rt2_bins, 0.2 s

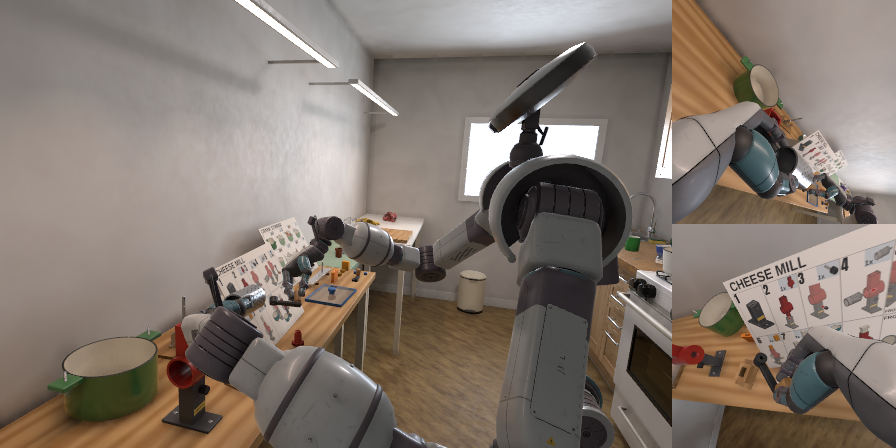R 649 -65 1033, -29 74 -61, 87 -6 -49, 9, tips 22 39 153, 29 69 155, 4 68 154. L 625 350 1140, 2 -100 -3, -88 -3 48, 47, tips 22 -22 153, 30 -89 155, 6 -89 154. Base. Camera 217 1044 1453, 27 -95 -17, -96 -28 4

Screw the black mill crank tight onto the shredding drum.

0 132 173 124 150 151 107 255 128 128 128 128 128 128 128 128 128 140 166 109 128 132 128 185 128 128 128 128 128 128 128 128 128 128 128 128
